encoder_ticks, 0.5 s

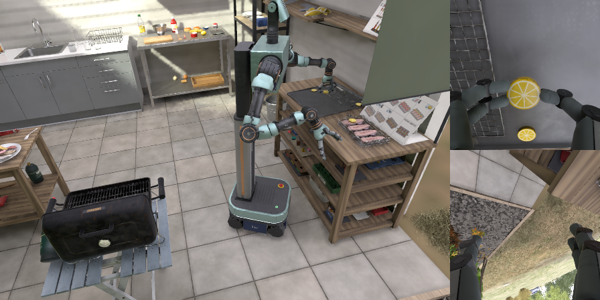R joints -19 33 136 19 -78 -33, 429 -297 962, 57 0 -82, 46 83 32, 126, tips 0 -75 146, 12 74 147, -12 74 147. L joints 5 56 66 56 -81 10, 398 631 855, 0 0 -100, -87 -50 0, 38, tips 0 28 129, 12 -27 130, -12 -28 130. Torso joints 784. Base. Camera 297 -1630 1870, -27 77 -58, 96 29 -6
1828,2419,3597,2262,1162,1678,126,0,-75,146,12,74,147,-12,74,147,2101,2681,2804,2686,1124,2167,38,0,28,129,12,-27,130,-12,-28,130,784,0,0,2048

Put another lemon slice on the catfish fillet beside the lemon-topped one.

1828,2419,3598,2262,1162,1678,126,0,-75,146,12,74,147,-12,74,147,2165,2554,2956,2544,990,2307,24,0,23,128,12,-23,129,-12,-25,129,784,0,0,2048
